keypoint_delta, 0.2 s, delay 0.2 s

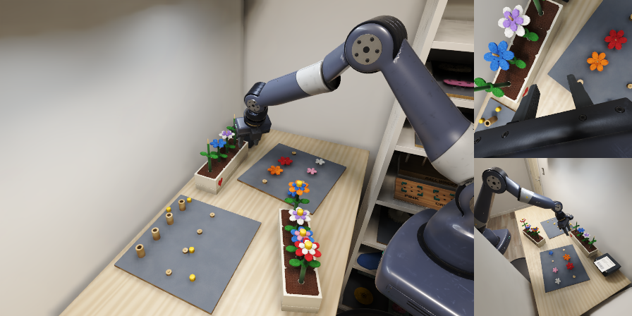R 36 544 876, -12 92 38, 96 0 29, 47. Base. Camera 733, 0 57 82, 100 1 0

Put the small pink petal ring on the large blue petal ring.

R584539502528499527533498486 B500500500
